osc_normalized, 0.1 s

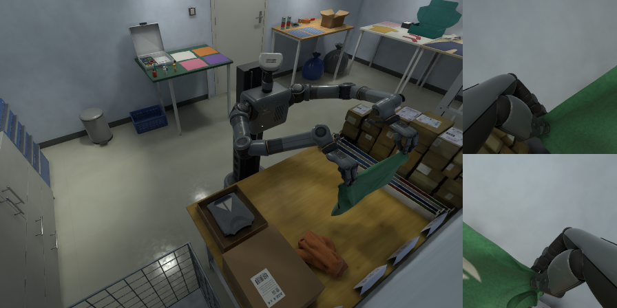R 762 -134 375, 46 -1 -89, 89 -4 46, 0, tips 17 36 124, 24 52 125, 6 54 126, -13 48 121. L 777 232 377, 47 -1 -88, -88 4 -47, 0, tips 17 -36 125, 24 -51 125, 6 -50 125, -13 -47 121. Base. Camera 1049 -859 1103, -63 38 -68, 52 85 0

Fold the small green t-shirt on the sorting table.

[0.003, 0.000, 0.004, 0.000, 0.000, 0.000, 1.00, 0.000, 0.000, 0.000, 0.000, 0.000, 0.000, 0.000, 0.000, 0.000, 0.000, 0.000, 0.000, 0.001, -0.001, 0.005, 0.000, 0.000, 0.000, 1.00, 0.000, 0.000, 0.000, 0.000, 0.000, 0.000, 0.000, 0.000, 0.000, 0.000, 0.000, 0.000, 0.000, 0.000, 0.000]
